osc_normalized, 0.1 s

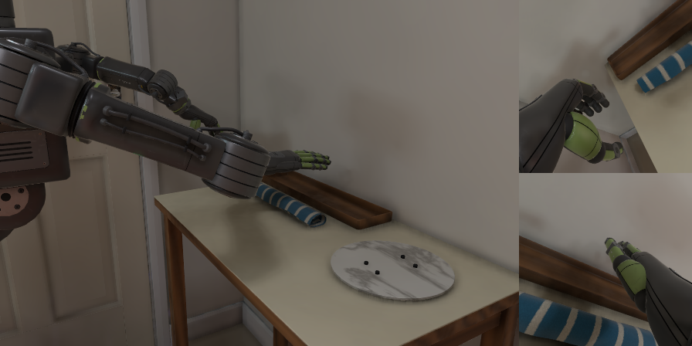R 623 1 63, 50 16 -85, 87 -12 48, 30, tips 55 104 74, 27 143 97, 4 154 102, -18 145 97, -40 123 85. L 502 280 113, 6 0 -100, -100 0 -6, 58, tips 15 -10 125, 21 -83 125, 4 -83 125, -13 -83 122, -28 -86 109. Base. Camera 44 -886 396, 46 84 -28, 88 -48 0

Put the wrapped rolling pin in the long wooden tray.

[-0.031, -0.078, 0.016, -0.041, 0.088, 0.003, 0.37, 0.000, 0.000, 0.000, 0.000, 0.000, 0.000, 0.000, 0.000, 0.000, 0.000, 0.000, 0.000, 0.000, 0.000, 0.000, 0.074, -0.098, -0.026, 0.000, 0.000, 0.000, -0.20, 0.000, 0.000, 0.000, 0.000, 0.000, 0.000, 0.000, 0.000, 0.000, 0.000, 0.000, 0.000, 0.000, 0.000, 0.000, 0.000, 0.000, 0.000]
